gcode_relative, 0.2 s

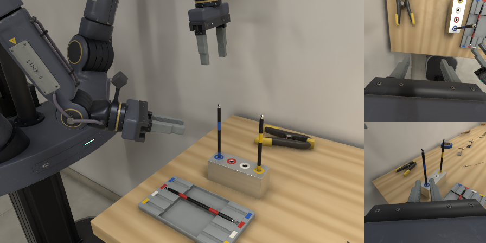R 482 103 153, 68 67 -30, 70 -71 0, 19. L 456 292 262, 10 0 -99, 0 -100 0, 70. Camera 890 -366 487, -57 68 -46, 78 62 -6

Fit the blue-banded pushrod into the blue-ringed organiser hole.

M2
